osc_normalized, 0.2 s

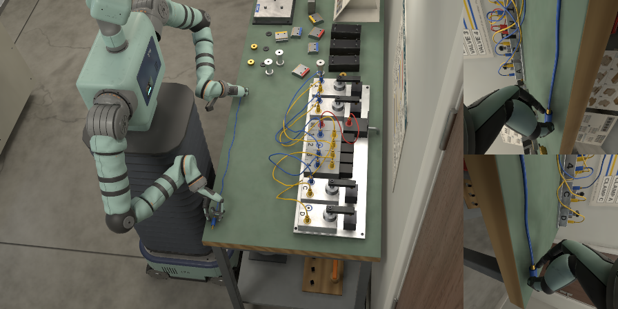R 270 -287 15, 1 -71 -71, 100 1 0, 11, tips 12 23 104, 13 56 105, 5 36 62. L 273 289 16, 1 71 -70, -100 1 0, 11, tips 13 -23 104, 13 -56 105, 5 -36 62. Base. Camera 687 -1132 1615, -20 56 -80, 98 16 -13

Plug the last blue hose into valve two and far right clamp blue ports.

[0.003, 0.000, -0.031, 0.000, 0.000, 0.000, 0.88, -0.002, 0.029, -0.001, 0.002, -0.023, 0.000, 0.000, 0.000, 0.000, -0.001, 0.000, -0.031, 0.000, 0.000, 0.000, 0.90, -0.003, -0.027, 0.000, 0.000, 0.029, -0.001, 0.000, 0.000, 0.000, 0.000, 0.000, 0.000]
